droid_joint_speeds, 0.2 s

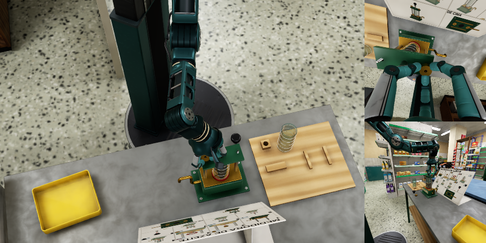R joints 68 37 58 40 -93 96, 332 -439 226, 0 0 -100, -94 -33 0, 21, tips 0 -19 151, 17 10 151, -16 9 151. Torso joints 842. Base. Camera 599 -1050 1668, -23 42 -88, 90 42 -4

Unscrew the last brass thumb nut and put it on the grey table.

[0.00, -0.02, 0.02, -0.01, 0.08, 0.09, 0.95, 0.000, -0.043, 0.017, 0.063, 0.035, 0.031, -0.060, 0.035, 0.032, 0.000, 0.000, 0.000, 0.00]
